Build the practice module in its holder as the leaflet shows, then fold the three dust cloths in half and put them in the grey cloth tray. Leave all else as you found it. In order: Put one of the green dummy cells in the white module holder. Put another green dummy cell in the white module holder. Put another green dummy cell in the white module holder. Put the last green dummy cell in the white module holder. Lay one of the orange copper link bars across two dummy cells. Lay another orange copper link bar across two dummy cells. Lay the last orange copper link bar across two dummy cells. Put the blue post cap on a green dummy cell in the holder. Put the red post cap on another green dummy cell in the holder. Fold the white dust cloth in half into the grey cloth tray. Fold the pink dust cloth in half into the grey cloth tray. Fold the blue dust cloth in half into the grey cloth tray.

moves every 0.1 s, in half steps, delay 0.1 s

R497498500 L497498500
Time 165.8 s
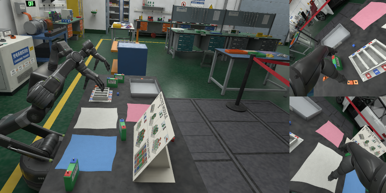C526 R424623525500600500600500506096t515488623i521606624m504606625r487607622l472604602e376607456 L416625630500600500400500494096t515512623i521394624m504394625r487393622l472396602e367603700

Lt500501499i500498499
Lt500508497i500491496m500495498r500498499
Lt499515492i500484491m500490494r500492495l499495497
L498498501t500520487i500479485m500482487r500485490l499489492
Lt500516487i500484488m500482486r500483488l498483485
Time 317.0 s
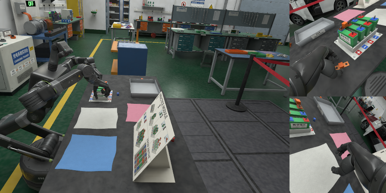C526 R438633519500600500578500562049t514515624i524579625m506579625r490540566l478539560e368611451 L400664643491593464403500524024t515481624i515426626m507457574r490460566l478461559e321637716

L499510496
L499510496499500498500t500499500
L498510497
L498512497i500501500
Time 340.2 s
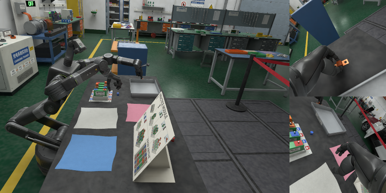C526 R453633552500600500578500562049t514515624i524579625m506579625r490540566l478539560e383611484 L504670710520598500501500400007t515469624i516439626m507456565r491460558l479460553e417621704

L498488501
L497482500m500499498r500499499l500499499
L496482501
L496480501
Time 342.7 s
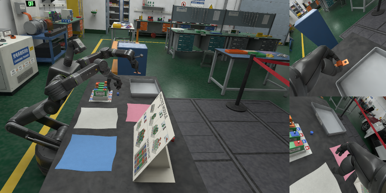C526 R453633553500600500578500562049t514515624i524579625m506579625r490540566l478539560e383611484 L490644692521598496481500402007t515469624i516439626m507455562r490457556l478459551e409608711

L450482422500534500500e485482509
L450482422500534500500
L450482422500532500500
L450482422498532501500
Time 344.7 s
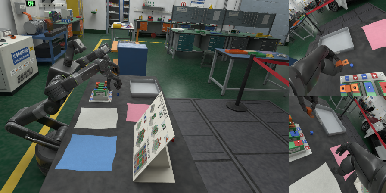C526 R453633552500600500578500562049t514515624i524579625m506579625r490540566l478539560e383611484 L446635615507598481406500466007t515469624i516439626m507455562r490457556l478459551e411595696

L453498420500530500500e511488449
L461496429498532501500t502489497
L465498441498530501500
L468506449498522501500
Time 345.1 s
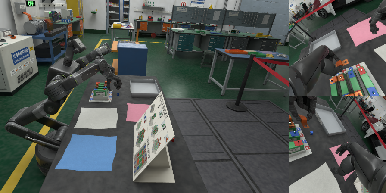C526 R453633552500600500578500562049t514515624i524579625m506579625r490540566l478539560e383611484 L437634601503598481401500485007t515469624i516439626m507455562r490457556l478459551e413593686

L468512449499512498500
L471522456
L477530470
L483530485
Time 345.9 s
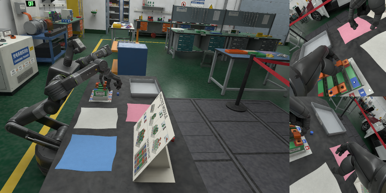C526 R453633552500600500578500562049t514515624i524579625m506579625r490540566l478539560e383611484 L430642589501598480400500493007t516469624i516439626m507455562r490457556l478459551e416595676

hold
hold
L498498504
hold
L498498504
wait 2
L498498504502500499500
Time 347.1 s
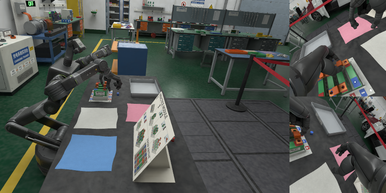C526 R453633552500600500578500562049t514515624i524579625m506579625r490540566l478539560e383611484 L431643590502598480400501493007t516469624i516439626m507455562r490457556l478459551e416595676

L498504504500500497500
L497506502
L497504502
L497504502
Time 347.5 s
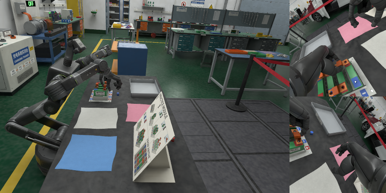C526 R453633552500600500578500562049t514515624i524579625m506579625r490540566l478539560e383611484 L431644591503598481400502493007t516469624i516439626m507455562r490457556l478459551e417595677

L497504502
L498506501
L498504501
L498506501
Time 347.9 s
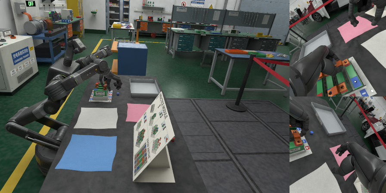C526 R453633552500600500578500562049t514515624i524579625m506579625r490540566l478539560e383611484 L431645591503598481400502493007t516469624i516439626m507455562r490457556l478459551e417596677

L497504502
L498506501
L498504501
L498504501
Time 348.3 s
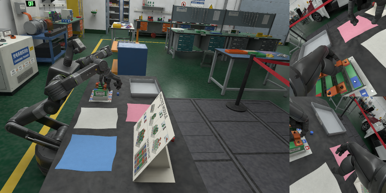C526 R453633552500600500578500562049t514515624i524579625m506579625r490540566l478539560e383611484 L431646591503598481400502493007t516469624i516439626m507455562r490457556l478459551e417597676

L498498501
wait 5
Lt501493498i501508498
Lt500498500i500502500
Lt500501500i500499500
Lt500501500i500499500
Lt500502500i500498500
Lt500502500i500498500
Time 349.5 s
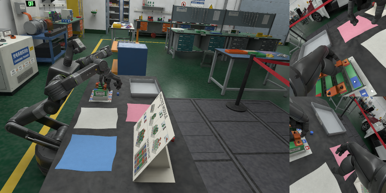C526 R453633552500600500578500562049t514515624i524579625m506579625r490540566l478539560e383611484 L431646591503598481400502493010t516471625i516437626m507455562r490457556l478459551e417597676

Lt500504500i500496500
Lt500502500m500501503r500502502l500501502
Lm500501506r500501504l500501503
Lr501503505l501503504
Li499500499m500500504r500501506l501501505
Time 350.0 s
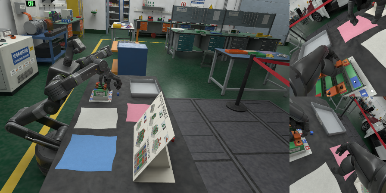C526 R453633552500600500578500562049t514515624i524579625m506579625r490540566l478539560e383611484 L431647591503598481400502493015t515474625i516433626m507456565r490459558l478459553e417597676

Lr500500504
Lt499502500i499497500m500500502r500499503l500500503
Lt500504500i500496500m500500502r500500502
Lm500500502r500500502l500500502
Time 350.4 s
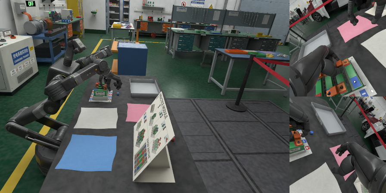C526 R453633552500600500578500562049t514515624i524579625m506579625r490540566l478539560e383611484 L431647591503598481400502493015t515474625i515432625m507456569r490459564l479461558e417597676

Li500498500m500500502
Lm500500502r500500501
Lm500500502
hold
Lm499500502
hold
Lm500500501
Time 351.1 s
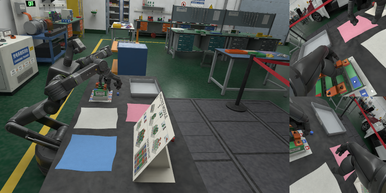C526 R453633552500600500578500562049t514515624i524579625m506579625r490540566l478539560e383611484 L431646591503598481400502493020t515478625i515429626m506456574r490459566l478461560e417597676

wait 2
L497490502
L497480502t500501500
L502468506500502500500i500499500
L506462508501506502500
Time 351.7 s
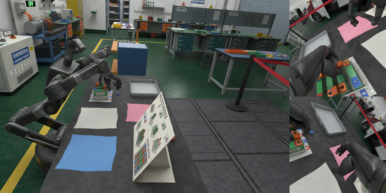C526 R453633552500600500578500562049t514515624i524579625m506579625r490540566l478539560e383611484 L431644591503598481400502493021t515478625i515428626m506456574r490459566l478461560e417596676

L513462513503516500500t500501500
L517466515504528499500
L523472520506536501500t500501500i500499500
L530476525506540501500
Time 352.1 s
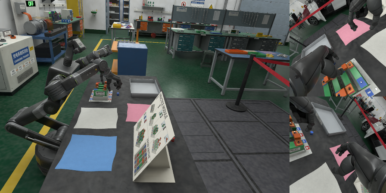C526 R453633552500600500578500562049t514515624i524579625m506579625r490540566l478539560e383611484 L433638593501599483400502506022t515479625i515428626m506456574r490459566l478461560e416596681

L534484527506540501500t500501500
L532488526504542499500
L527496522506540498500e501526537
L523498520505540496500
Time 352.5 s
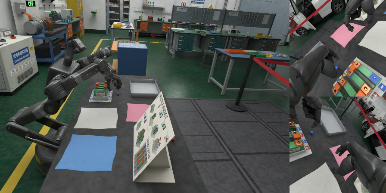C526 R453633552500600500578500562049t514515624i524579625m506579625r490540566l478539560e383611484 L439635597496599487405500532023t515480624i515427626m506456574r490459566l478461560e417601689

L520502520505540494500
L520502520504542495500
L521504521505540496500
L524506522505540496500
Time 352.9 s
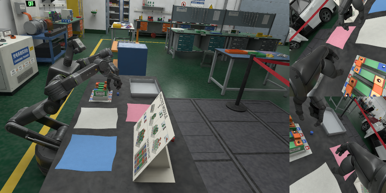C526 R453633552500600500578500562049t514515624i524579625m506579625r490540566l478539560e383611484 L444636601496600492417502556023t515480624i515427626m506456574r490459566l478461560e417606695

L525506523505540496500t500501500i500499500
L525508523504542495500
L524508525505540494500
L523508523505540494500
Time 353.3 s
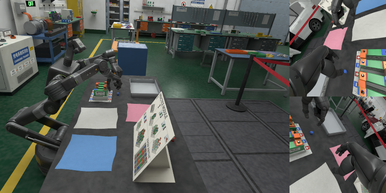C526 R453633552500600500578500562049t514515624i524579625m506579625r490540566l478539560e383611484 L449638605497600496435501576024t515480624i515426626m506456574r490459566l478461560e418613699

L519510521505540496500
L515516516505540496500e506524501
L514534515503530498500e504528505
L511558514503516498500e501536512
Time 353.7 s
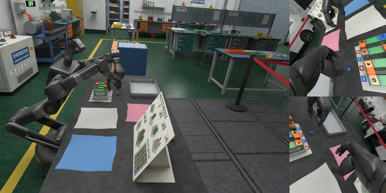C526 R453633552500600500578500562049t514515624i524579625m506579625r490540566l478539560e383611484 L453641609499600500457500590025t515480624i515426626m506456574r490459566l478461560e419618700

L506572511e501542514
L498574507e499542516
L495564504e500536510
L494550502e499530508
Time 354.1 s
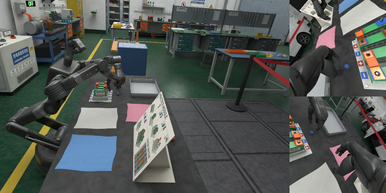C526 R453633552500600500578500562049t514515624i524579625m506579625r490540566l478539560e383611484 L454654610500600501460499592025t515480624i515426626m506456574r490459566l478461560e419625703

L496538501e499522506
L496526501e500516503
L498514501e500510503
Le500504500
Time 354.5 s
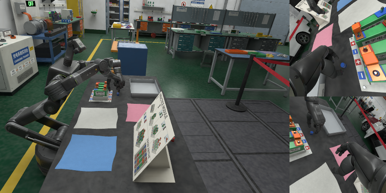C526 R453633552500600500578500562049t514515624i524579625m506579625r490540566l478539560e383611484 L454661610500600501460499592025t515480624i515426626m506456574r490459566l478461560e419630704

hold
hold
L497500502
L498504501
L498508501i500501500
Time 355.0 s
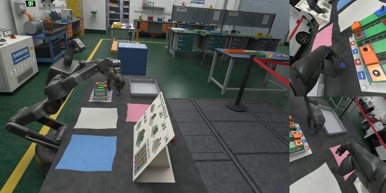C526 R453633552500600500578500562049t514515624i524579625m506579625r490540566l478539560e383611484 L454662610500600501460499592025t515480624i515426626m506456574r490459566l478461560e419630704

L498510501
L498510501497500500500
L498510501t500499500i500501500
L498510501
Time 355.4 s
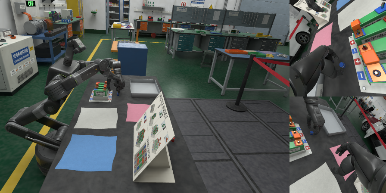C526 R453633552500600500578500562049t514515624i524579625m506579625r490540566l478539560e383611484 L454664610500600500460500592024t515480624i515426626m506456574r490459566l478461560e419631704

L497510500
L497512500t500499500
L496512501i500501500
L497510502t500499500
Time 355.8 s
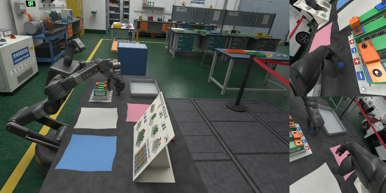C526 R453633552500600500578500562049t514515624i524579625m506579625r490540566l478539560e383611484 L454666610500600500460500592023t515480624i515427626m506456574r490459566l478461560e418633705

L500510503t500499500
L500510503t500499500i500501500
L498508501t500499500
L498504501
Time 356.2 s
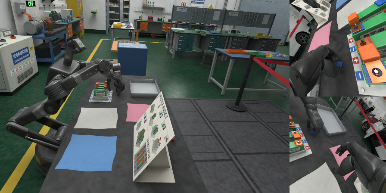C526 R453633552500600500578500562049t514515624i524579625m506579625r490540566l478539560e383611484 L454669610500600500460500592022t515479625i515428626m506456574r490459566l478461560e418634705

L498502501
hold
hold
hold
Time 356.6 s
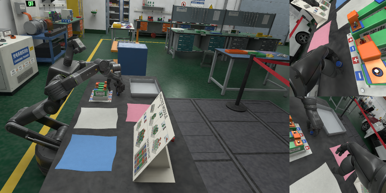C526 R453633552500600500578500562049t514515624i524579625m506579625r490540566l478539560e383611484 L454670610500600500460500592021t515478625i516428626m506456574r490459566l478461560e418635705

Lt500496500i500504500
Lt500496499i500505499m500500499l501500499
Lt500499500i500502500m499500500l501500500
Lt500499500i500502500
Lt500495499i500505499m500500499r500500499l500500499
Lt499500500i500501500m501500500r500501500l499500500
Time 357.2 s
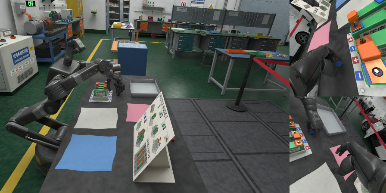C526 R453633552500600500578500562049t514515624i524579625m506579625r490540566l478539560e383611484 L454670610500600500460500592016t515475624i516432626m506456574r490459566l479461560e418635705

Lt500496499i500504499l500500499
Lt500501501i499499501m500500501r500500501l500500501
Lt500497500i499503500
Lt500497501i500503501
Lt500495500i501505500
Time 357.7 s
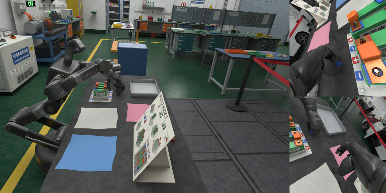C526 R453633552500600500578500562049t514515624i524579625m506579625r490540566l478539560e383611484 L454670610500600500460500592011t515472624i515436625m506457574r490460566l478461560e418635705

Lt500496500i501506500
Lt500499499i500503499
Lt500495499i500506498m500500499r500500499l501500499
Lt501490497i501510497m500500497r500500497l501500497
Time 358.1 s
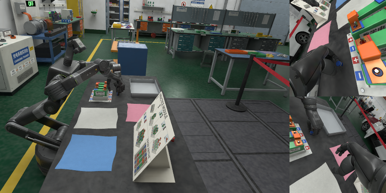C526 R453633552500600500578500562049t514515624i524579625m506579625r490540566l478539560e383611484 L454670610500600500460500592008t515470624i516439626m506456574r490460566l478461560e418635705

Lt502487496i502511496
Lm500500497r500500497l501500497
Lt501488497m500500497r500500497l501500497
Li502511497m500500497r500500497
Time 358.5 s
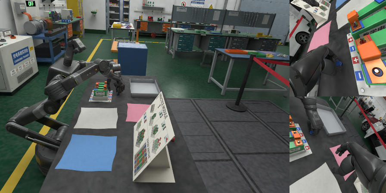C526 R453633552500600500578500562049t514515624i524579625m506579625r490540566l478539560e383611484 L454670610500600500460500592006t515468624i516440625m506456571r490460563l479461556e418635705

Lm500500497r500500497l500500498
Lm500500497r500500497l500500498
hold
Lt502489497i501512496m500500497r500499498l500499498
hold
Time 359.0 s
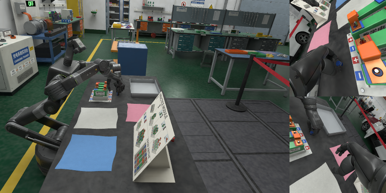C526 R453633552500600500578500562049t514515624i524579625m506579625r490540566l478539560e383611484 L454670610500600500460500592005t515468624i516440626m507456567r491460559l479461553e418635705

L498494501m500500497r499499498
L498492501
L498486501m500499498r500499499l500499499
L497484502
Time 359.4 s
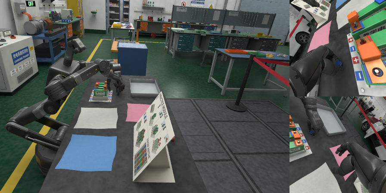C526 R453633552500600500578500562049t514515624i524579625m506579625r490540566l478539560e383611484 L454669610500600500460500592006t515468624i515440626m507456564r490459557l479460552e418635705

L497480502
L497480502r499498499l500499500
L498480501
L498482501
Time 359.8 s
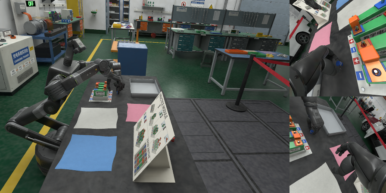C526 R453633552500600500578500562049t514515624i524579625m506579625r490540566l478539560e383611484 L454666610500600500460500592006t515468624i515440626m507455563r490458556l478459551e418633705

L498486501
L498490501
hold
hold
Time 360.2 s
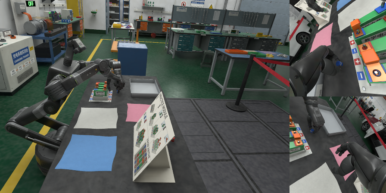C526 R453633552500600500578500562049t514515624i524579625m506579625r490540566l478539560e383611484 L454664610500600500460500592006t515468624i515440626m507455563r490457556l478458551e419632704

hold
L497488502
L497478502
L498464501e502478496
L498454501e501472494
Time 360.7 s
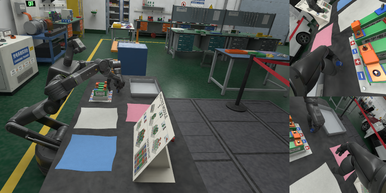C526 R453633552500600500578500562049t514515624i524579625m506579625r490540566l478539560e383611484 L454662610500600500460500592006t515468624i515440626m507455563r490457556l478458551e419631704

L498440501e501466492
L498428501
L497424502
L496422501
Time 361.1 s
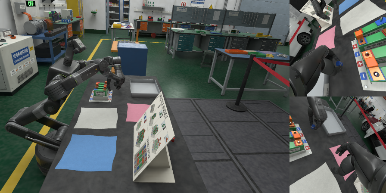C526 R453633552500600500578500562049t514515624i524579625m506579625r490540566l478539560e383611484 L454652610500600500460500592006t515468624i515440626m507455563r490457556l478458551e419625703

L492422496
L484426492
L468442482
L452460471e500466480
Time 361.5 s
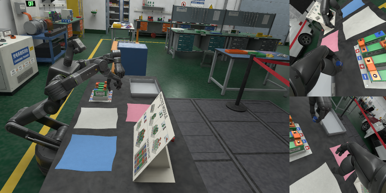C526 R453633552500600500578500562049t514515624i524579625m506579625r490540566l478539560e383611484 L453638609500600500460500592006t515468624i515440626m507455563r490457556l478458551e419618700

L441478462e499472483
L438490459e499474483
L435496459e505484476
L435500459e505484474
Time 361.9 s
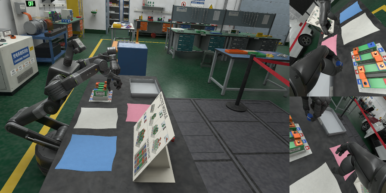C526 R453633552500600500578500562049t514515624i524579625m506579625r490540566l478539560e383611484 L443633602500600500460500592006t515468624i515440626m507455563r490457556l478458551e419612697

L435498459e503482475
L435498459
L435498459
L434498457
